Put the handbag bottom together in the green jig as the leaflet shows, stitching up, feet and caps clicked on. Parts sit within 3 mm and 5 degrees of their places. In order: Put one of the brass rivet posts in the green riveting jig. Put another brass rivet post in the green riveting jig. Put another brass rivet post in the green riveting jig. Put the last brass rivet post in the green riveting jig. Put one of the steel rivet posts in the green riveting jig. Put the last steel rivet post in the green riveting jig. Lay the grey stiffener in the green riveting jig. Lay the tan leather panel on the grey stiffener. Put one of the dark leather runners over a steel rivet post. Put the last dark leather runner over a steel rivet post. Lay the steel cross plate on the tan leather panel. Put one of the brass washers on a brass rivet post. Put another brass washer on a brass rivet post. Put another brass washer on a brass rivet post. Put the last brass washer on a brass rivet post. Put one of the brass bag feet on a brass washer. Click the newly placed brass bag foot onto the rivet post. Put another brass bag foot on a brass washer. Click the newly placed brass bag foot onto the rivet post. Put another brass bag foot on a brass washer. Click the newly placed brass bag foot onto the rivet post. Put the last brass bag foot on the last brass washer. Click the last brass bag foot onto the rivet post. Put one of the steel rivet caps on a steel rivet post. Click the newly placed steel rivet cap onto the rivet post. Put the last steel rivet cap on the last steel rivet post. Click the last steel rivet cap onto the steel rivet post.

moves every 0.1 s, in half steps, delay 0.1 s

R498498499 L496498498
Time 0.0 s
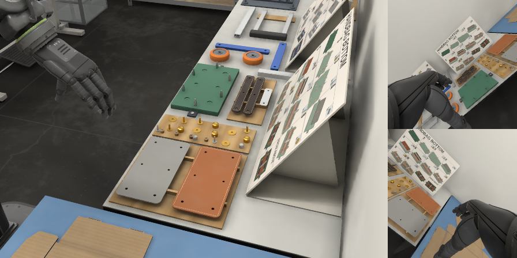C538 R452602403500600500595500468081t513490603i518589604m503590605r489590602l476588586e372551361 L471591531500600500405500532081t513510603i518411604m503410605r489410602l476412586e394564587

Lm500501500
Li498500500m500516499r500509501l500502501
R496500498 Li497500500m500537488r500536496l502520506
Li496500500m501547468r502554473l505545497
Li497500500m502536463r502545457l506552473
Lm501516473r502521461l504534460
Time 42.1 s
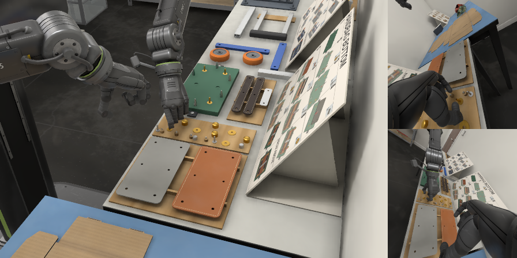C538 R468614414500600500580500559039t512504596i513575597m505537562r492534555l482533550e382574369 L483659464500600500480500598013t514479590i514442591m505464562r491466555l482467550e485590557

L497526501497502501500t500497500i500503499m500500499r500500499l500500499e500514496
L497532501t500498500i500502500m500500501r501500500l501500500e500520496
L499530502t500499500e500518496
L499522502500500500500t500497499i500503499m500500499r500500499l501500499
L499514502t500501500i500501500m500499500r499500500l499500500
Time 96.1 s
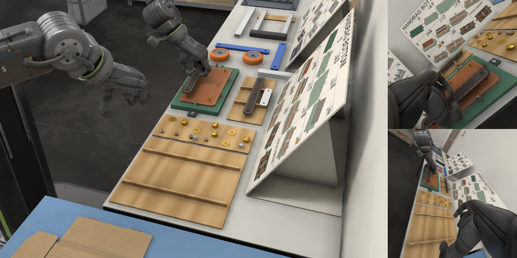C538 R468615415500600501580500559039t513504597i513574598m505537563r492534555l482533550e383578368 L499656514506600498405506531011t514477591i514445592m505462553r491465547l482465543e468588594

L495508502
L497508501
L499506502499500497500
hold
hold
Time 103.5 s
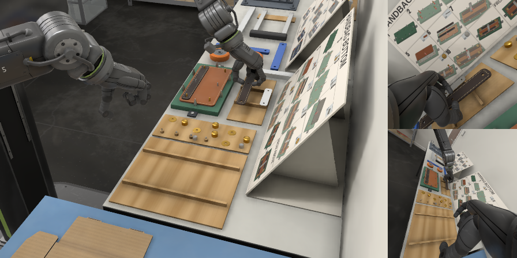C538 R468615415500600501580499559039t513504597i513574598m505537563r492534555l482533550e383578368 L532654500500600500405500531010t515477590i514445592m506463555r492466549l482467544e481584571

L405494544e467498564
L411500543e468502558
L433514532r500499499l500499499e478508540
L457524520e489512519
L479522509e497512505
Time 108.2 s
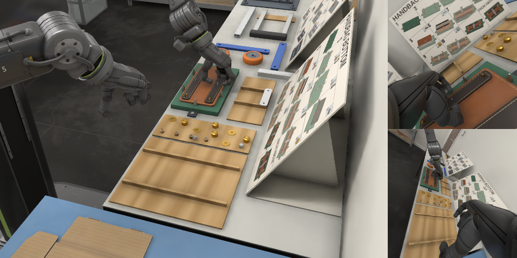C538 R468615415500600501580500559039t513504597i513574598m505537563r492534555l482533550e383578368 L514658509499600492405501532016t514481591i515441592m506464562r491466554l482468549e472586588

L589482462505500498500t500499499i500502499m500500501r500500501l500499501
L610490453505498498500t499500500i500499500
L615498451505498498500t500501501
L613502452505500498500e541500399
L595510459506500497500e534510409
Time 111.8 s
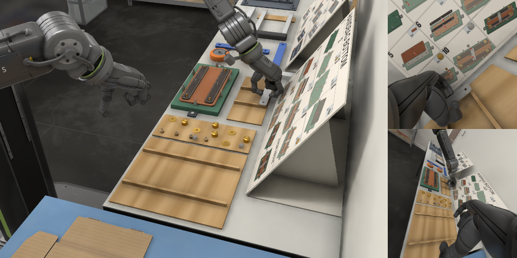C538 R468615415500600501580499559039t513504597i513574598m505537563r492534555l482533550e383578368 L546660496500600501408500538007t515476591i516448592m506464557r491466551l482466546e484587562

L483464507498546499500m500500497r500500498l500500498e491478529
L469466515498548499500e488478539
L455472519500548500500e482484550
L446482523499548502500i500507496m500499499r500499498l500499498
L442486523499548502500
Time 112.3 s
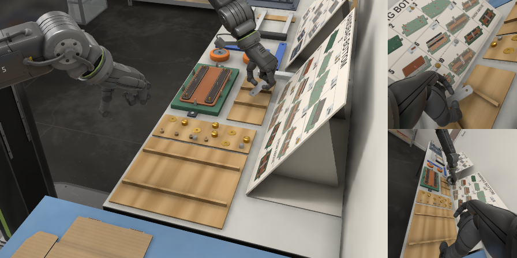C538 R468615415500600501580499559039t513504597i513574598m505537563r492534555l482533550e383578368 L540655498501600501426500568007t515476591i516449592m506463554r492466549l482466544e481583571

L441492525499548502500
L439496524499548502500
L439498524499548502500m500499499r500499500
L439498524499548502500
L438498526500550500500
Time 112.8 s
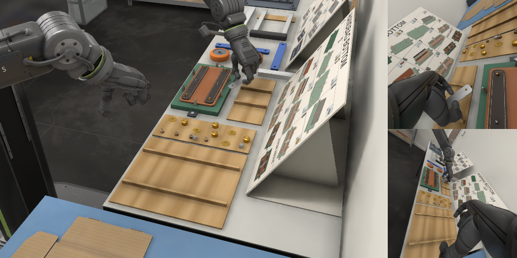C538 R468615415500600501580499559039t513504597i513574598m505537563r492534555l482533550e383578368 L529654503501600500451500587008t515476591i515448592m506462553r492465547l482465543e477585580

L438498526500550500500
L438500526501550503500
L439502524501548503500e486512526
L439504524501548503500e486510522
L440506522499548502500e489508517
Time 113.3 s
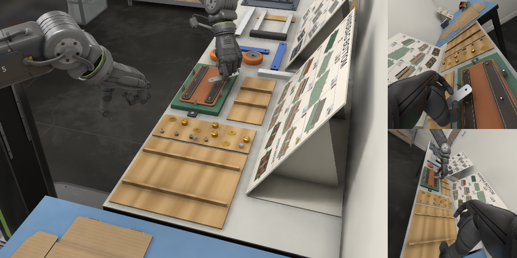C538 R468614415500600501580499559039t513504597i513574598m505537563r492534555l482533550e383578368 L516654508501600500485500599008t515476591i515448592m506462552r492465547l482465543e472589588

L445508522499548502500e492510511
L453510520501550503500e494516506
L466514513501548503500e503518495
L477516508501546503500e510518485
L489512503500532500500e510512485
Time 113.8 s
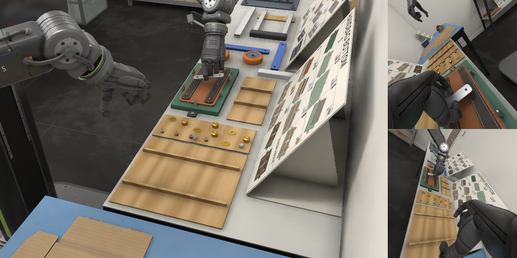C538 R468614415500600501580499559039t513504597i513574598m505537563r492534555l482533550e383578368 L507656512500600500520500598008t515476591i515448592m506462552r492465547l482465543e470591591

L495506502500518500500e508502489
hold
hold
hold
hold
L500500500504500509500
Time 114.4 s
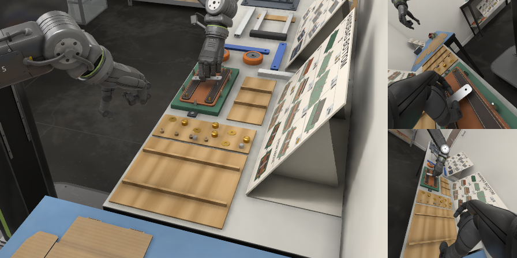C538 R468615415500600501580500559039t513504597i513574598m505537563r492534555l482533550e383578368 L506657512500600500531500595008t515476591i515448592m506462552r492465547l482465543e472592589

L500500500505502516500
L500500500505504523500
L501500498505504523500
L500502500504502518500
L500504500
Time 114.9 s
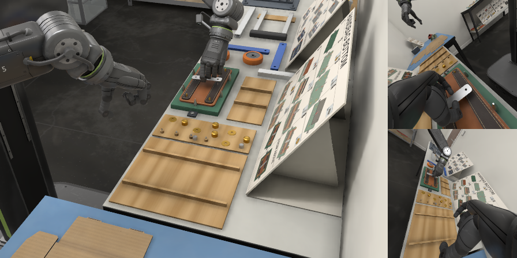C538 R468615415500600501580500559039t513504597i513574598m505537563r492534555l482533550e383578368 L506657512489599503533501595008t515476591i515448592m506462552r492465547l482465543e474593585

L497504501
L497502501
hold
hold
L498500499501502498500
L498502499
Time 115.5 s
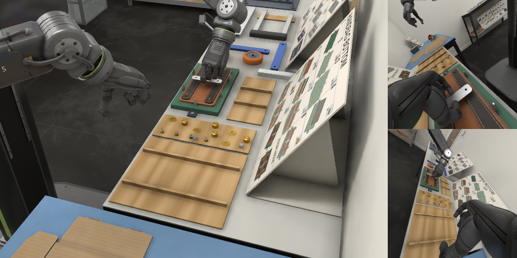C538 R468615415500600501580499559039t513504597i513574598m505537563r492534555l482533550e383578368 L506658512484599504533502594008t515476591i515448592m506462552r492465547l482465543e475594583

L498504499
L499506502501500498500
L499510502
L499512502
hold
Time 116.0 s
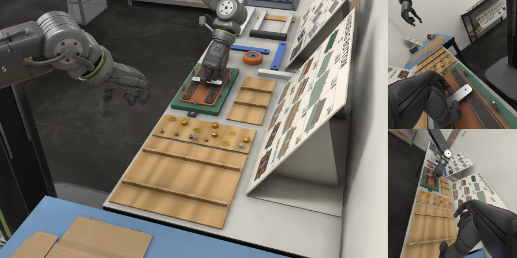C538 R468615415500600501580500559039t513504597i513574598m505537563r492534555l482533550e383578368 L506659512485599505534501594008t515476591i515448592m506462552r492465547l482465543e475594583

hold
L497500501
hold
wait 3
Lt499494497i501506497
Lt500498499i501502499
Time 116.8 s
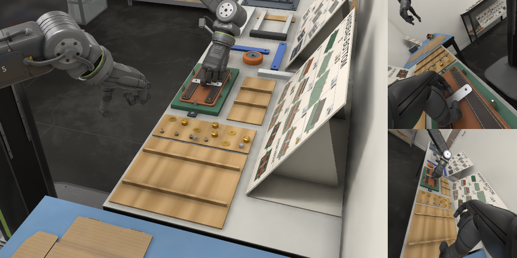C538 R468615415500600501580500559039t513504597i513574598m505537563r492534555l482533550e383578368 L506661512486599505534500594008t515476591i515448592m506462552r492465547l482465543e475595583

Lt500501500i500499500
hold
Lt500503500i499497500
Lt499505501i499493500m500501503r500500501l500500501
Lt499503500m500501505r500502503l500501503
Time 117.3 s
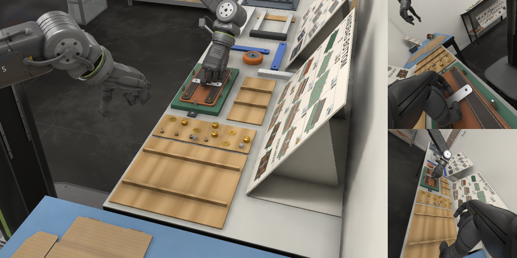C538 R468615415500600501580500559039t513504597i513574598m505537563r492534555l482533550e383578368 L506661512486599505534500594011t515478591i515446592m506462552r492465547l482465543e475595583

Li500497499r500501505l501502504
Lt500499499m500500505r500501503l501501504
Lm500500505r500500502
L498496499500498500500r500500502l500500503
L495486493499486497500m500500503l500500501
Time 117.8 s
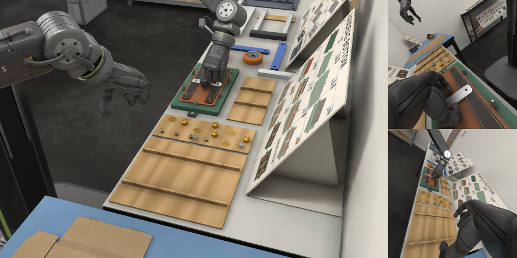C538 R468615415500600501580500559039t513504597i513574598m505537563r492534555l482533550e383578368 L506661512486599505533500594015t514480591i514442591m506463560r492466552l482467547e475595583

L487476482501472494500t500502500i500497500r500500502l500500501
L472472460502460492500r500500502l500500501
L456474435500456491500
Re502500501 L445480413499456490500e507466490
L438490400499456490500r500500501
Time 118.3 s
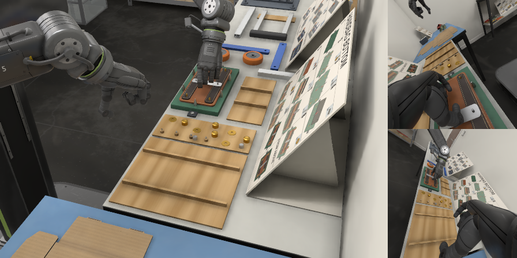C538 R468614415500600501580500559039t513504597i513574598m505537563r492534555l482533550e383578368 L500656502490599503508498600018t514481591i514439591m506463562r492466555l482467550e474590585

L436496397499454493500
L434498396499454493500
L435502401499456493500
L438506409498456492500
L451514430498456492500
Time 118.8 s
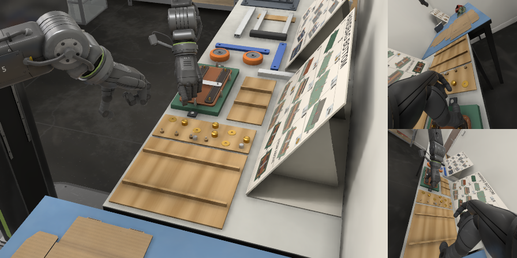C538 R468615415500600501580500559039t513504597i513574598m505537563r492534555l482533550e383578369 L487657481495600502475497597018t514482591i514439591m506463562r492466556l482467550e480583572

L468516453496456491500
L485512474498468492500
hold
L499502497
hold
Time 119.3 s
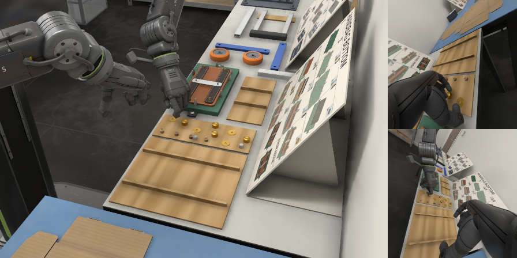C538 R468615415500600501580499559039t513504597i513574598m505537563r492534555l482533550e383578369 L484659474500600500456500590018t514482591i514439591m506463562r492466556l482467550e483589566

hold
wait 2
L498512504t500497500i500503500
L496526503t500498499i500502499
L496532503498498499500t500495499i500504499m500500498r500500498l501500499
L497530501t500501500i500501500m500501500r499500500l501500500
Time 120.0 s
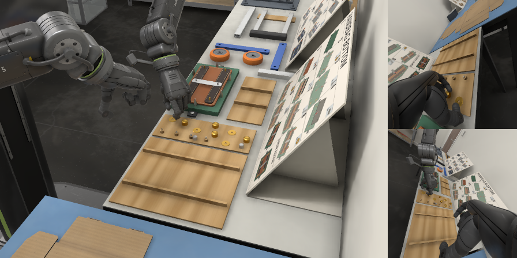C538 R468615415500600501580499559039t513504597i513574598m505537563r492534555l482533550e383578369 L484661474500600500456500590015t514480591i514441591m506463562r492466556l482467550e483591566

L499520502t500499500i500502500m500501499r500500499
L499514502500500500500t500501501i500500501m500500501r500500501l500500501
Lt500499500i500502500
Li500500501
hold
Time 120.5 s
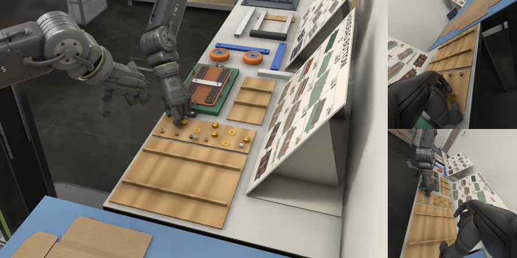C538 R468615415500600501580499559039t513504597i513574598m505537563r492534555l482533550e383578369 L484665474500600500455500589013t514479591i514443591m506463562r492466555l482467550e483594565

Lt500496500i500504501
Lt500496500
Lt500496500i500505500
Li501505500
Lt500500499i500502499
Lt501497498i501504498m500500498r500500498l500500498
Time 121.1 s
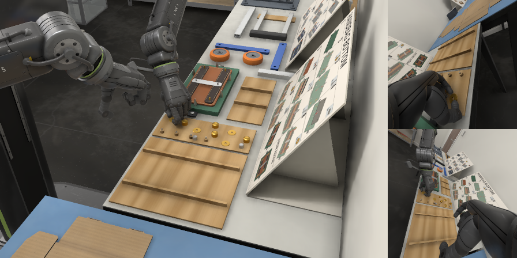C538 R468615415500600501580499559039t513504597i513574598m505537563r492534555l482533550e383578369 L484665474500600500455500589008t514476591i515447592m506463562r492466556l482467550e483594565

L498494504500496500500t501496498i501504498m500500497
L499478502500490500500t501494498i501505498r500500497l501500498
L502460505500484500500m500500497l501500498
L505448512500482500500m500500497r500500498
L513448523500480500500r500500498l500500498e495468522
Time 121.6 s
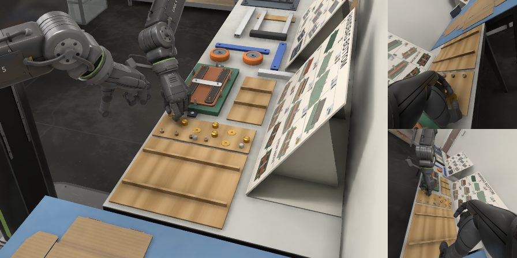C538 R468615415500600501580499559039t513504597i513574598m505537563r492534555l482533550e383578369 L484661475500600500450500587008t514476591i515447591m506463559r492466553l483467547e483593566

L523458537500480500500m500500497r500500498l500500498
L532470549500480500500
L536482556500480500500m500500498r500500498l500500498
L538488559500480500500m500500498r500500498
L538494559500480500500
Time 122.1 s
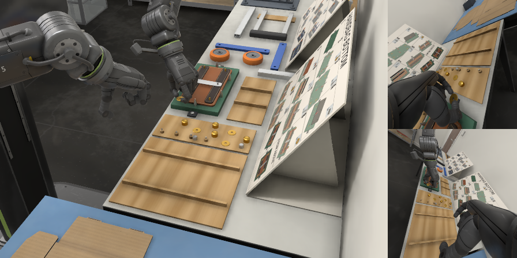C538 R468615415500600501580499559039t513504597i513574598m505537563r492534555l482533550e383577369 L491654485500600500436500577008t514476591i515447591m506463555r492466549l482467544e479588576

L538498559500480500500
L538498559500480500500m500499499r500499499l500499499e476492544
L538500559500480500500
L538500559501480498500
L538498559501480498500
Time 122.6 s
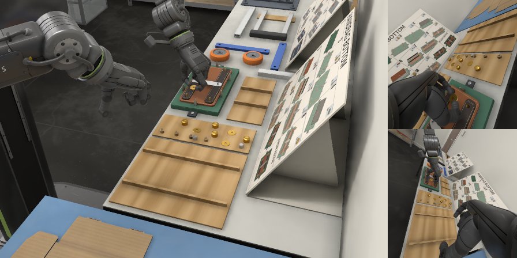C538 R468615415500600501580499559039t513504597i513574598m505537563r492534555l482533550e383577368 L499654497500600499426500567009t514476591i515447591m506462553r492466548l482466543e474588586

L538498559500480500500r500499499l500499499
L538498559500480500500
L538498559500480500500
L540500560503478499500
L538500559502478501500
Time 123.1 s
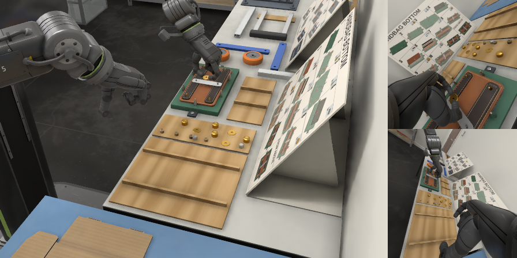C538 R468615415500600501580499559039t513504597i513574598m505537563r492534555l482533550e383577368 L507654509500600499418500557009t514476591i515447591m506462553r492465547l482465542e469588592

L538500559500480500500
L537500561500480500500e480498521
L538502559501480498500e482498520
L538504559501480498500e482496516
L535510553501480498500
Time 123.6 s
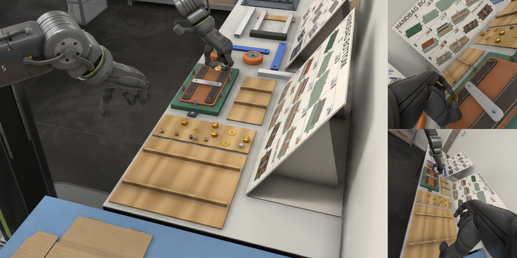C538 R468615415500600501580499559039t513504597i513574598m505537563r492534555l482533550e383577368 L516654522500600500409500542009t514476591i515447591m506462553r492465547l482465542e464588598

L528518545500480500500
L518518530500482500500
L509512516
hold
hold
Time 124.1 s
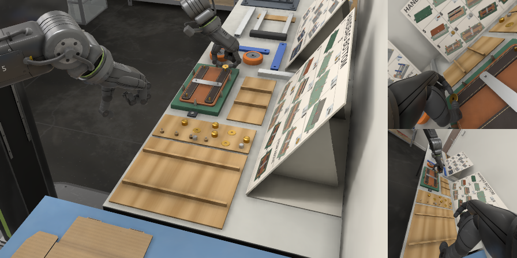C538 R468615415500600501580500559039t513504597i513574598m505537563r492534555l482533550e383577369 L521657529500600499405500532009t514476591i515447591m506462553r492465547l482465542e463589599

hold
L497502501
L496506503
L496510503
L497510501
L497510501
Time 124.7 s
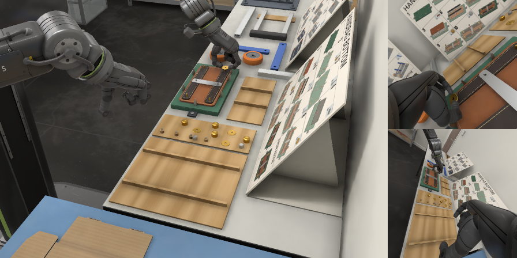C538 R468615415500600501580500559039t513504597i513574598m505537563r492534555l482533550e383577369 L520659529500600500405500532009t514476591i515447591m506462553r492465547l482465542e463590599

L497512501
hold
hold
hold
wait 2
Lt500497499i500502500
